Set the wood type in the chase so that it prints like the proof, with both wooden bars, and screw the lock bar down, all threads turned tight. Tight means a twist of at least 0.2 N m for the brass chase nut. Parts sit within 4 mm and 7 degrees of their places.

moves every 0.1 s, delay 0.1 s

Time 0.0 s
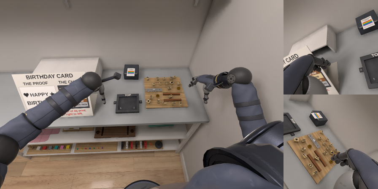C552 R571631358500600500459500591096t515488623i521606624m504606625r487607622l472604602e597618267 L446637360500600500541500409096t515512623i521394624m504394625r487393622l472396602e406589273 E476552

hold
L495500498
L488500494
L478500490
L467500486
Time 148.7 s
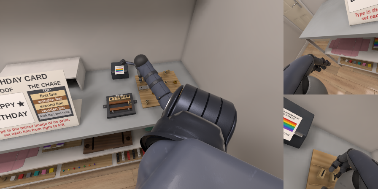C548 R498646419500600499518501598021t515522624i515572625m506543574r490540566l478539559e535618330 L351638249500600500587500451096t515512623i521394624m504394625r487393622l472396602e396583159 E440548

R499505507501502500500
R499504502
hold
hold
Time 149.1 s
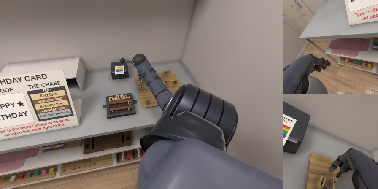C548 R498647422500600500521500598021t515522624i515572625m506543574r490540566l478539559e534618331 L351638249500600500587500451096t515512623i521394624m504394625r487393622l472396602e396583159 E440548

hold
R500506501
R500513501500499500500
R499514500
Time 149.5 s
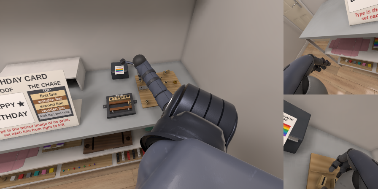C548 R498649422500600500521500598021t515522624i515572625m506543574r490540566l478539559e534618330 L351638249500600500587500451096t515512623i521394624m504394625r487393622l472396602e396583159 E440548

R500512500
R500508500
R500506500
hold
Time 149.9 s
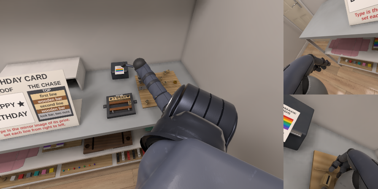C548 R498654422500600500520500598021t515522624i515572625m506543574r490540566l478539559e534619329 L351638249500600500587500451096t515512623i521394624m504394625r487393622l472396602e396583159 E440548

hold
hold
Rt500505500i500495500
hold
Rt500505500i500495500
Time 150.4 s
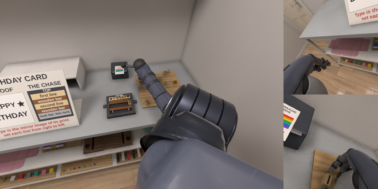C548 R498654422500600500520500598016t515525624i515569625m506543574r490540566l478539559e534619329 L351638249500600500587500451096t515512623i521394624m504394625r487393622l472396602e396583159 E440548

Rt500504500i500495500
Rt500504500i500495500
Rt500504500i500495500
Rt500503499i500496499
Rt500507498i501492498m500500498r500500498l501500498
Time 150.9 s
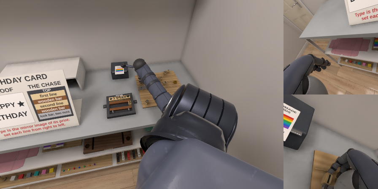C548 R498654422500600500520500598011t515528625i515566626m506543574r490540566l478539559e534619329 L351638249500600500587500451096t515512623i521394624m504394625r487393622l472396602e396583159 E440548

Rt501512496i502489496m500500497r500500497
Rm500500497r500500497l501500497
Rt501512497i502488497m500500497r500500497
Ri501488497m500500497r500500497l500500498
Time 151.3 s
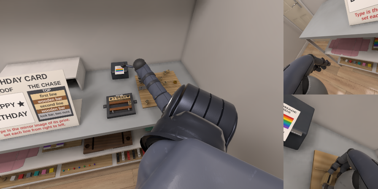C548 R498654422500600500520500598010t515529624i516565625m506543571r490540563l479539557e534619329 L351638249500600500587500451096t515512623i521394624m504394625r487393622l472396602e396583159 E440548

Rm500500497r500500497l500500498
hold
Rm500500497r500500497l500501498
R500496500
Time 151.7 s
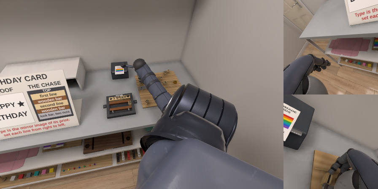C548 R498654422500600500520500598010t515529624i515564625m506544567r490540560l479540554e534619329 L351638249500600500587500451096t515512623i521394624m504394625r487393622l472396602e396583159 E440548

R500490500m500500497r500501498l500501498
R498482496500499500500
R496475489500498500500e506498501
R491475478500496500500m500501499r499501499l500501499e509501496
